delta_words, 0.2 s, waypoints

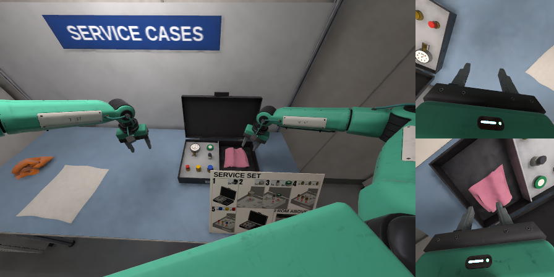R 222 566 488, -15 99 2, -91 -15 39, 51. L -314 499 422, 0 100 1, -96 0 -28, 65. Base. Head -14 46. Camera 721, 0 72 69, 100 0 0

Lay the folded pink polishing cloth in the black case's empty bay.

R left 1 down 6 away 4 tipnear 1 cw 8 tipright 1 open 3 L right 0 tipaway 0 B500500500
